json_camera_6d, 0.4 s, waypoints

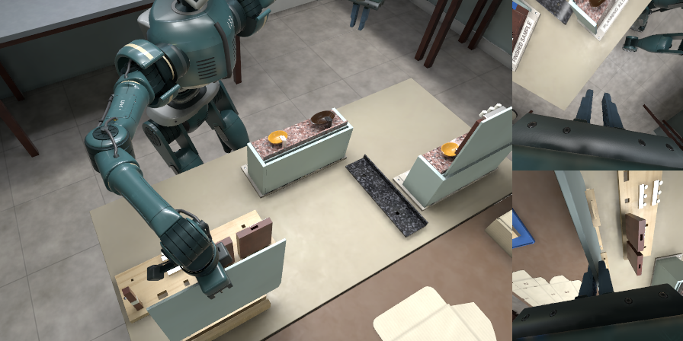R -73 221 763, 19 52 83, -48 -69 54, 6. L 313 -453 1149, -1 59 81, -81 -48 35, 18. Base. Camera 1039, 0 -59 -81
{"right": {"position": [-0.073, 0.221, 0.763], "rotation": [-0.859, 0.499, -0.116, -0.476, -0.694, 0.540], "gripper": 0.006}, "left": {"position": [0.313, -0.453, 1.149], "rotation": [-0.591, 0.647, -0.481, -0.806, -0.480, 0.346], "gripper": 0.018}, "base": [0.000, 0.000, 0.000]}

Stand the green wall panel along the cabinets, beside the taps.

{"right": {"position": [-0.020, 0.073, 0.732], "rotation": [-0.859, 0.500, -0.113, -0.476, -0.697, 0.536], "gripper": 0.000}, "left": {"position": [0.313, -0.454, 1.149], "rotation": [-0.591, 0.647, -0.482, -0.806, -0.480, 0.346], "gripper": 0.018}, "base": [0.000, 0.000, 0.000]}
